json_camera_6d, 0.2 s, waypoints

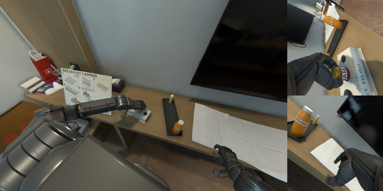R 377 305 503, 7 51 85, 35 -82 46, 27, tips 12 12 105, 12 67 106, 5 37 62, -8 34 55, -18 33 50. L -29 94 695, -1 25 97, -100 2 -2, 30, tips 12 -18 104, 19 -61 105, 3 -61 105, -10 -55 101, -23 -57 92. Base. Camera 657, 0 -67 -74
{"right": {"position": [0.377, 0.305, 0.503], "rotation": [-0.935, -0.264, 0.237, 0.347, -0.816, 0.462], "gripper": 0.027, "thumb": [0.012, 0.012, 0.105], "index": [0.012, 0.067, 0.106], "middle": [0.005, 0.037, 0.062], "ring": [-0.008, 0.034, 0.055], "little": [-0.018, 0.033, 0.050]}, "left": {"position": [-0.029, 0.094, 0.695], "rotation": [0.023, 0.967, -0.253, -1.000, 0.019, -0.019], "gripper": 0.030, "thumb": [0.012, -0.018, 0.104], "index": [0.019, -0.061, 0.105], "middle": [0.003, -0.061, 0.105], "ring": [-0.010, -0.055, 0.101], "little": [-0.023, -0.057, 0.092]}, "base": [0.000, 0.000, 0.000]}

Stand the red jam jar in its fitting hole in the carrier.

{"right": {"position": [0.377, 0.305, 0.503], "rotation": [-0.935, -0.265, 0.236, 0.348, -0.816, 0.461], "gripper": 0.028, "thumb": [0.012, 0.012, 0.104], "index": [0.012, 0.067, 0.106], "middle": [0.005, 0.037, 0.062], "ring": [-0.009, 0.034, 0.055], "little": [-0.018, 0.033, 0.050]}, "left": {"position": [-0.029, 0.099, 0.700], "rotation": [0.023, 0.967, -0.252, -1.000, 0.019, -0.019], "gripper": 0.016, "thumb": [0.013, -0.037, 0.099], "index": [0.018, -0.049, 0.102], "middle": [0.004, -0.054, 0.103], "ring": [-0.010, -0.054, 0.101], "little": [-0.023, -0.057, 0.092]}, "base": [0.000, 0.000, 0.000]}
